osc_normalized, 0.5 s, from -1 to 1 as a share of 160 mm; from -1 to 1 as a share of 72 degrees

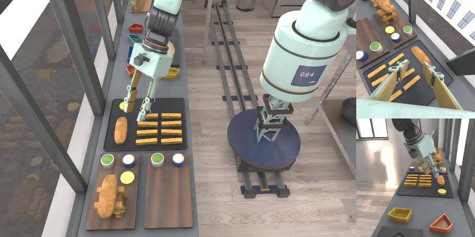R 371 -766 88, 37 -34 -86, -69 -73 -1, 57. Camera 1009 -631 793, -64 3 -76, 3 100 1

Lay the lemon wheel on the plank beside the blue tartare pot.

[-0.526, -0.288, -0.102, -0.007, 0.000, -0.030, 0.35]
